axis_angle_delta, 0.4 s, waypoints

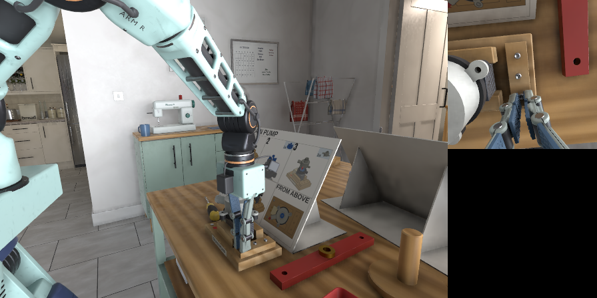R 508 -12 56, 0 -1 -100, 38 -93 1, 8. Base. Camera 362 -501 374, 22 95 -20, 97 -23 -4

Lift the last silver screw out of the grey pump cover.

position: 0.0 0.0 0.0; gripper: 2.3
